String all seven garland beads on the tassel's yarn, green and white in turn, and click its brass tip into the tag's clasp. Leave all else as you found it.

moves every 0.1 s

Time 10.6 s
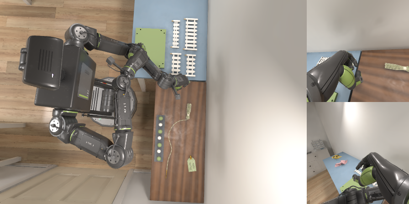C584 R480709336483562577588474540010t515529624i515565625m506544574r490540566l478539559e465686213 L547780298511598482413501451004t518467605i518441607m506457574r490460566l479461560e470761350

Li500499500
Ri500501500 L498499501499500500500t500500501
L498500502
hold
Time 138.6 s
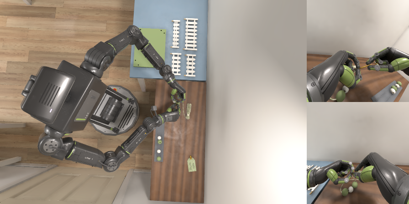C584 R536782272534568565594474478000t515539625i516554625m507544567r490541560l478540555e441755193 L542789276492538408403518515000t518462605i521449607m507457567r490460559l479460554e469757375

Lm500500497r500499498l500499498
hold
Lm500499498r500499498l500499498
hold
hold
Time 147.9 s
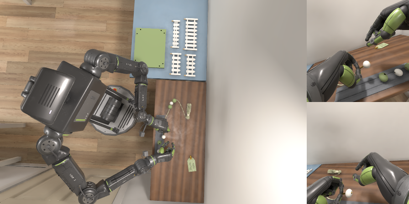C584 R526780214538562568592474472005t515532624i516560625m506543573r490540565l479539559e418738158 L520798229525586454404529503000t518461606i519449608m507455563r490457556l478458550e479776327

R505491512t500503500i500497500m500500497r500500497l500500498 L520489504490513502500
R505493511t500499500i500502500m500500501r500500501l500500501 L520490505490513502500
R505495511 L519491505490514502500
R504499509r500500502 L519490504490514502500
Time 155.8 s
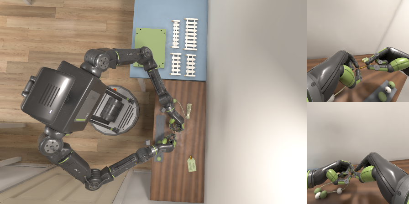C584 R531784226546558567589470465000t516539624i517554626m506544568r490542561l478540555e419756169 L536790230488549414406523526000t517463606i519444608m506457574r490460566l479461560e486765346

Lt500498500i501505499
Lt500498500
Lt501501499i500501499
Lt501497498i501503498m500500498r500500498l500499498
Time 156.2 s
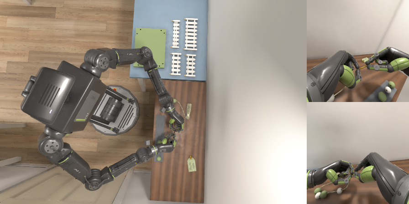C584 R531784226546558567589470465000t516539624i517554626m506544568r490542561l478540555e419756169 L537790230488549414406523526000t517463606i519447608m506457574r490460566l479461560e486765346

Lt501496497i501504497m501500497r500500497l501500497
Lt500497499i500503499m501500497r500500497l501500497
Lt500497499i500503499m500500497r500500497l501500497
Li500504499m500500497r500500497
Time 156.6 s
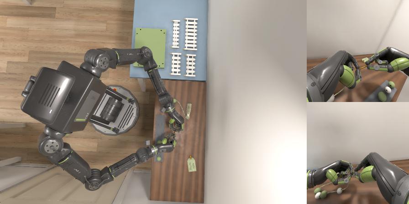C584 R531784226546558567589470465000t516539624i517554626m506544568r490542561l478540555e419756169 L536790230488549414406523526000t518462606i519448608m507457571r490460563l479461557e486765346

Lt500496498m500500497r500500497l500500498
Li501505497m500500497r500500497l500500498
Lt500495498m500500497l500499498
Lm500500497r500499497l500499498
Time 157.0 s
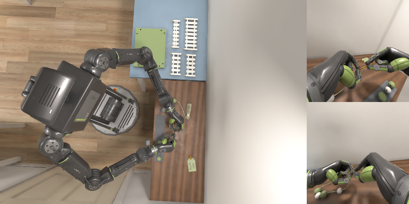C584 R531784226546558567589470465000t516539624i517554626m506544568r490542561l478540555e419756169 L537790230488549414406523526000t518462606i520449608m506457567r490460559l479460554e486765346

Li501505497m500500497l500499498
Lt501494498m500499498l500499498
Li501506496m500499498r499499499
Lt500494497m500499499l500499499
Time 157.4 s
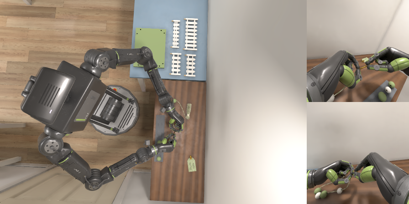C584 R531784226546558567589470465000t516539624i517553626m506544568r490542561l478540555e419756169 L537790230488549414406523526000t518462606i520448608m507456564r490459557l478459551e486765346

Lm500499499r500499499
Lr500498499
L498499500t501494496i500507495
hold
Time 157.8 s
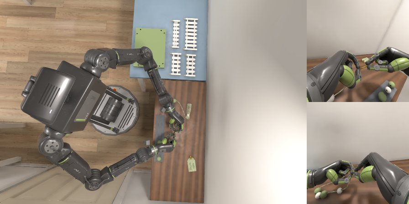C584 R531784226546558567589470465000t517539624i517553626m506544568r490542561l478540555e419756169 L537790230488549414406523526000t518462606i521448608m506455563r490457556l478458551e486765346

Rt499505499 Lt501493496
Lt501492496i499509494
Lt501491496i498510493
Li500510493
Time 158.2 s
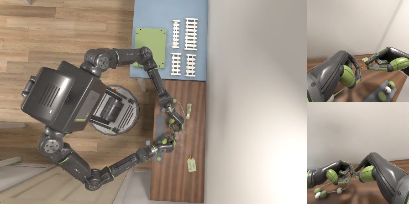C584 R531784226546558567589470465000t516539625i517553626m506544568r490542561l478540555e419756169 L536790230488549414406523526000t517462606i519449608m507455563r490457556l478458551e486765346

Rt500504499 Li502509494
Rt500502499i500498499 Lt502491495
Rt500499500i500501500
Rt500497500i500503500
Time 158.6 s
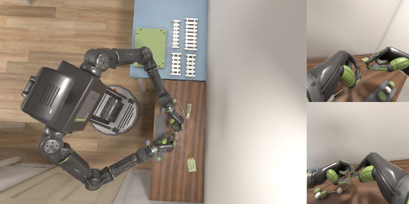C584 R531784226546558567589470465000t516538625i517554626m506544568r490542561l478540555e419756169 L536790230488549414406523526000t517462606i519449608m507455563r490457556l478458551e486765346

Rt500495500i500505500
Rt500486499i499514499m500500503r500500502l500500502
Rt499482500i498519500m500499503r500499503
Rm500499504r500498503
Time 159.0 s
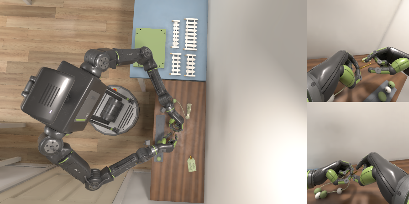C584 R531784226546558567589470465015t516526624i516567625m506543570r490541563l478540556e419756169 L536790230488549414406523526000t517462606i519449608m507455563r490457556l478458551e486765346

Rm500500502r500499503l500500502
Rm500501503
hold
Rl501499502
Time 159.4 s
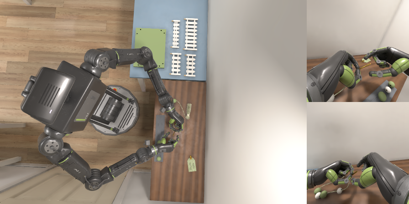C584 R531784226546558567589470465026t515518625i515575626m506544573r490540565l478540558e419756169 L536790230488549414406523526000t517462606i519449608m507455563r490457556l478458551e486765346

Rr500500501
hold
L499499501
R494495494499499501500 L505499510
R489492487497499503500 L512500521501501500500
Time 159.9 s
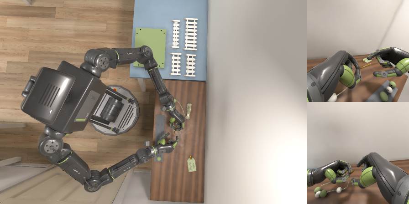C584 R529783224545559567589470466027t515518625i515575626m506544574r490540566l479539560e418755167 L538790233488549414406523526000t517462606i519449608m507455563r490457556l478458551e486764347

R487496486493498505500 L519496531502502499500
R487503490489496508500e508460481 L522491538503502499500
R487507491487495510500e512456484 L522489537503501499500
R487509491487495510500e513459490 L518491531502501499500
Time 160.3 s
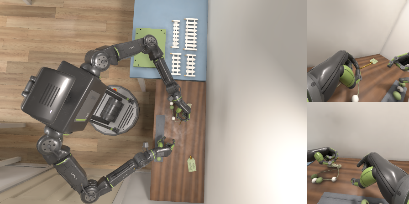C584 R523786219533575558594477476027t515518625i515575626m506544574r490540566l479539560e420740159 L548788248487553416407524529000t517462606i519449608m507455563r490457556l478458551e493749357

R487510492487495510500 L509494518
R487509492487495509500 L502497506
R487509492487496510500 L499499500501500500500
R488509492488496510500
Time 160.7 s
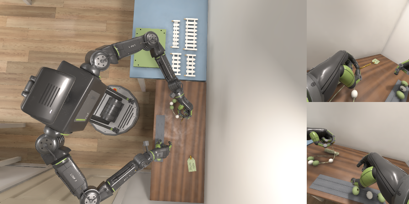C584 R518791215518588544598487486027t515518625i515575626m506544574r490540566l479539560e425725158 L550787251486554417408523530000t517462606i519449608m507455563r490457556l478458551e494744359

R488511492487495510500
R488513493487495509500
R490517494490496508500e514486509
R492522495493497506500e512496509 L498499499
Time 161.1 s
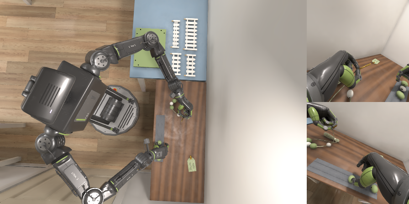C584 R513799211503596529600499494027t515518625i515575626m506544574r490540566l479539560e430716160 L550787251486554417408523530000t517462606i519449608m507455563r490457556l478458551e494744359

R494522498495499503500e508506507
R497519500
R498514500500500500500
hold
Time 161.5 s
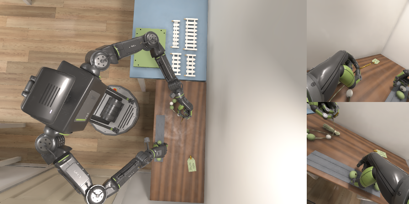C584 R512806211501597526600500494027t515518625i515575626m506544574r490540566l479539560e432719162 L550787251486554417408523530000t517462606i519449608m507455563r490457556l478458551e494744359

hold
hold
hold
R497500501
R495501502
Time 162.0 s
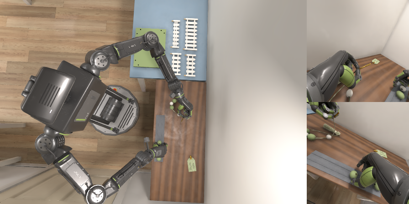C584 R512806211501596526600500495027t515518625i515575626m506544574r490540566l479539560e432720162 L550787251486554417408523530000t517462606i519449608m507455563r490457556l478458551e494744359

R496504502
R497506501
R498504500
hold
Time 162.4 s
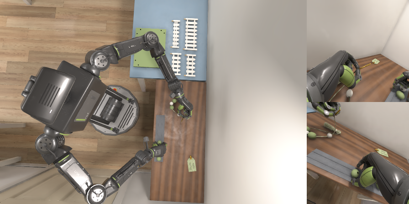C584 R511808212501596526600500494027t515518625i515575626m506544574r490540566l479539560e432722162 L550787251486554417408523530000t517462606i519449608m507455563r490457556l478458551e494744359

hold
hold
R499502500499500500500t500506500i500494500
R498505500
Rt500506500i500494500
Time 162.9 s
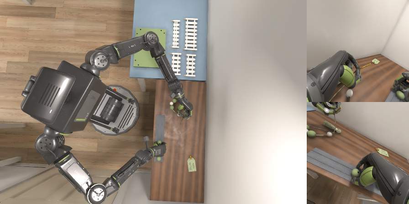C584 R511810212501597525600500495019t515523625i515570626m506544574r490540566l479539560e432723163 L550787251486554417408523530000t517462606i519449608m507455563r490457556l478458551e494744359

Rt500505500i500494500
Rt500505500i500494500
Rt500503500i500496500
Rt501505498i501495498r500500499l500500499
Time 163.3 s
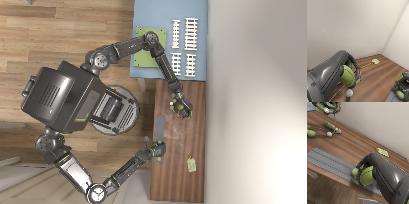C584 R511810212501597525600500495015t515526625i515567626m507544574r490540566l479539560e432723163 L550787251486554417408523530000t517462606i519449608m507455563r490457556l478458551e494744359

Rt500508498i501492498m500500497r500500497l500500497
Ri501492498
Rt501509498i501492498m500500497r500500497l501500497
Rm500500497r500500497
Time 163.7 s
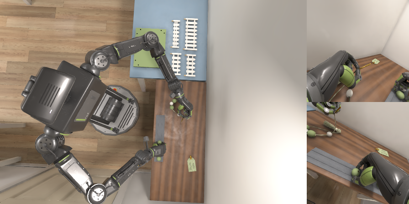C584 R511810212501597525600500495014t515526624i515566625m507544570r491540563l479539556e432723163 L550787251486554417408523530000t517462606i519449608m507455563r490457556l478458551e494744359

R499499500m500500497l500500498
R499498500m500500497r500500497l500500498
R499489500
R499479500m500500497r499501498l500501498
